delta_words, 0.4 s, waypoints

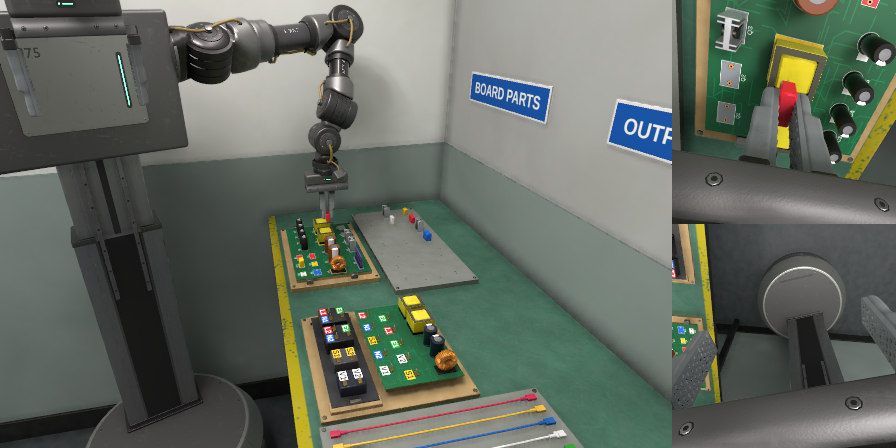R -310 77 557, 0 100 0, -87 0 -50, 110. L -38 471 1095, 0 100 0, -98 0 -20, 10. Base. Camera 564, -1 42 91, 100 3 0

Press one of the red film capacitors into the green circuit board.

R right 0 L left 58 down 10 near 79 cw 1 close 10 B500500500
